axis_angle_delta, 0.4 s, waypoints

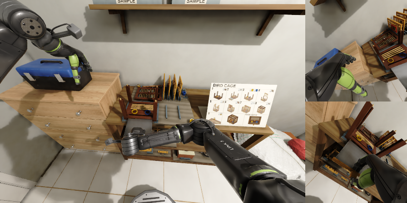R 413 69 847, 6 -1 -100, 99 -11 6, 23, tips 15 28 125, 24 65 126, 6 66 125, -10 43 56, -22 42 51. L 541 268 1215, 0 0 -100, -100 0 0, 96, tips 15 12 123, 21 -106 124, 4 -106 125, -13 -107 122, -28 -104 102. Base. Camera 107 -4 1427, 74 -6 -67, -7 -100 0

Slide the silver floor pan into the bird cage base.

right position: 6.3 0.1 -0.2; rotation: -0.10 -0.41 -0.91 3.1; gripper: 0.8; thumb: 0.3 1.5 -0.4; index: -0.1 -0.9 -0.2; middle: 0.0 -0.8 -0.3; ring: 0.0 0.0 0.0; little: 0.0 0.0 0.0
left position: 0.0 0.0 0.0; rotation: 0.85 -0.53 0.04 0.1
